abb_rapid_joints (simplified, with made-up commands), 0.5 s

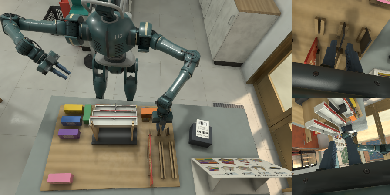R joints 134 72 -115 118 -40 57 140, 395 -167 325, 17 77 -62, -98 22 0, 22. L joints 101 59 -114 94 -95 65 -138, 531 352 78, 26 3 -97, -9 100 1, 20. Torso joints 430. Base. Camera 982 207 1086, -54 4 -84, -6 99 9
T_ROB_R: MoveAbsJ [133.9,72.4,-114.6,117.9,-39.7,56.9,139.8], v10, fine, tool0;
T_ROB_R: g_MoveTo 21.7;
T_ROB_L: MoveAbsJ [101.3,59.2,-113.7,93.7,-95.4,64.5,-138.5], v10, fine, tool0;
T_ROB_L: g_MoveTo 19.7;
Set_torso [429.9];
Set_base [0.0,0.0,0.0];

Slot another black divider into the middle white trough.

T_ROB_L: MoveAbsJ [98.4,58.6,-114.3,92.7,-96.9,61.7,-137.8], v50, fine, tool0;
Set_base [0.0,-0.1,0.0];
